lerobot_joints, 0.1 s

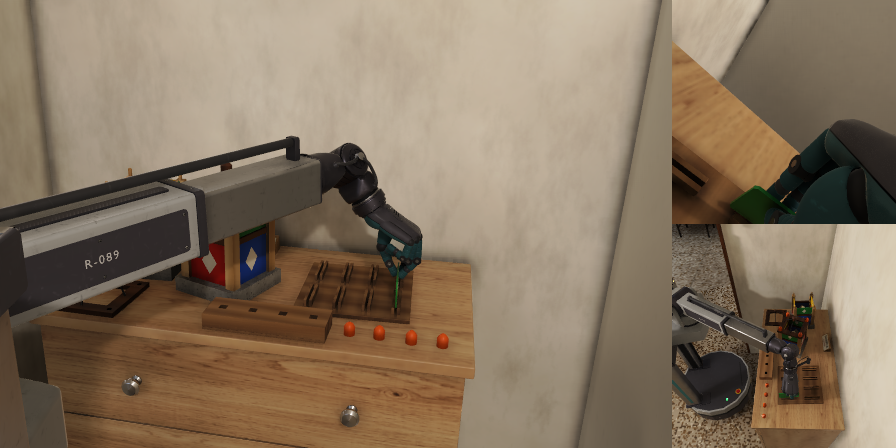R joints 43 92 227 -32 -73 62, 558 -596 1022, 0 0 -100, -19 -98 0, 0, tips 15 40 121, 24 54 121, 6 54 122, -8 28 68, -17 30 58. Torso joints 693. Base. Camera -541 -407 1492, 94 -6 -33, -5 -100 3
{"j1.pos": 43.2, "j2.pos": 92.4, "j3.pos": 227.4, "j4.pos": -32.0, "j5.pos": -73.3, "j6.pos": 61.8, "grip.pos": 0, "thumb_x.pos": 14.7, "thumb_y.pos": 40.4, "thumb_z.pos": 121.2, "index_x.pos": 23.6, "index_y.pos": 53.9, "index_z.pos": 120.9, "middle_x.pos": 5.8, "middle_y.pos": 54.4, "middle_z.pos": 122.2, "ring_x.pos": -8.1, "ring_y.pos": 28.1, "ring_z.pos": 67.6, "little_x.pos": -16.6, "little_y.pos": 30.2, "little_z.pos": 58.2, "t1.pos": 693.2, "forward.pos": 0.0, "left.pos": 0.0, "turn_left.pos": 0.0}

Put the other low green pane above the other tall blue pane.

{"j1.pos": 42.4, "j2.pos": 94.9, "j3.pos": 228.0, "j4.pos": -32.0, "j5.pos": -76.2, "j6.pos": 60.9, "grip.pos": 0, "thumb_x.pos": 16.0, "thumb_y.pos": 50.9, "thumb_z.pos": 117.0, "index_x.pos": 22.5, "index_y.pos": 49.0, "index_z.pos": 119.1, "middle_x.pos": 5.5, "middle_y.pos": 50.0, "middle_z.pos": 120.2, "ring_x.pos": -8.1, "ring_y.pos": 28.3, "ring_z.pos": 64.5, "little_x.pos": -16.5, "little_y.pos": 31.2, "little_z.pos": 57.6, "t1.pos": 693.2, "forward.pos": 0.0, "left.pos": 0.2, "turn_left.pos": 0.0}
